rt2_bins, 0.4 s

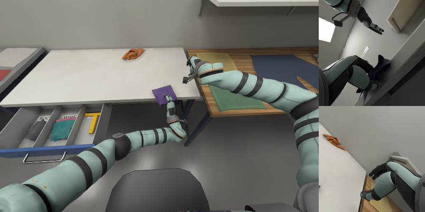R 624 -187 967, 50 0 -87, 87 1 50, 44, tips 12 11 104, 18 67 106, 3 67 105. L 549 -72 821, 92 25 -31, -30 -8 -95, 22, tips 13 -22 104, 18 -57 105, 4 -58 105. Base. Head -3 45. Camera 165 -6 1310, 57 -4 -82, -5 -100 1

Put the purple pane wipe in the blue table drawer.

0 128 128 128 128 128 128 115 128 128 128 128 128 128 128 128 128 126 128 130 128 128 128 211 128 125 128 128 130 128 128 130 128 128 128 128 128 128
